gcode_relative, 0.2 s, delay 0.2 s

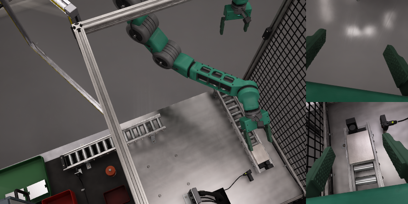R 688 -290 124, 66 -39 -64, -51 -86 0, 84. L 312 107 199, 13 -9 -99, -74 -67 -3, 104. Base. Camera 549 -848 1387, -25 33 -91, 81 59 -2

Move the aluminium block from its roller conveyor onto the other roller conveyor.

T1 G91 G1 X11.6 Y-5.3 Z-20.1 A0.0 B0.0 C0.0 S69.5
